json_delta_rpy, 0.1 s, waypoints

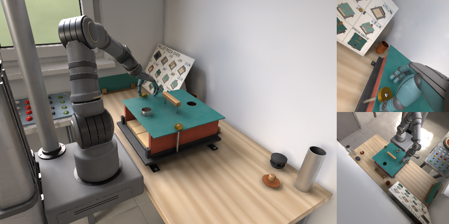R 374 298 162, 0 0 -100, 94 -34 0, 52, tips 8 4 104, 18 68 106, 3 69 106. Base. Camera -42 -590 601, 45 75 -48, 87 -50 4

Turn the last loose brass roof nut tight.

{"arm": {"position": {"x": 16.3, "y": 4.9, "z": -0.6}, "rotation": {"roll": 0.6, "pitch": -0.7, "yaw": -0.1}, "grip": 0.47, "thumb": {"thumb_x": 8.9, "thumb_y": 6.1, "thumb_z": 0.2}, "index": {"index_x": 0.0, "index_y": 0.1, "index_z": 0.0}, "middle": {"middle_x": 0.1, "middle_y": 0.3, "middle_z": -0.1}}, "base": {"forward": 0.1, "left": -0.6, "turn_left": 0.0}}
